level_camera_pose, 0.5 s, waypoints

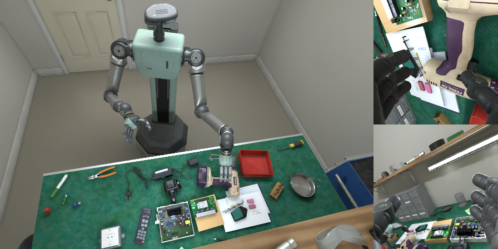R -158 908 539, 50 -21 -84, -76 36 -54, 91, tips 0 -55 145, 23 53 147, 0 53 147, -23 53 147. L 320 1146 434, 8 84 -54, 13 53 84, 65, tips 0 42 145, 23 -40 147, 0 -40 147, -23 -40 147. Camera 2083, 7 83 56, 100 -9 0
R461727385550479416424536446091t500500500i500500500m500500500r500500500 L580786358508584446513553584065t500500500i500500500m500500500r500500500

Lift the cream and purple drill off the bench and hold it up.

R461727385549478416424535446092 L577787360507581442517557581065i500499500m500499500r500499500
